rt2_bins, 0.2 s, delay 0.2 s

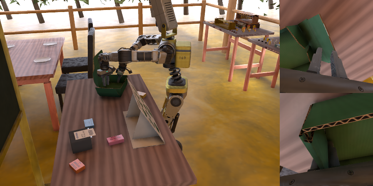R 488 -144 25, 31 -1 -95, -1 100 -1, 8. L 490 202 154, 0 0 -100, 59 81 0, 20. Base. Camera -50 1798 906, 16 -88 -45, -99 -17 -2

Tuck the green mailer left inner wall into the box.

0 128 128 128 128 128 128 253 127 151 117 128 128 174 208 128 128 128
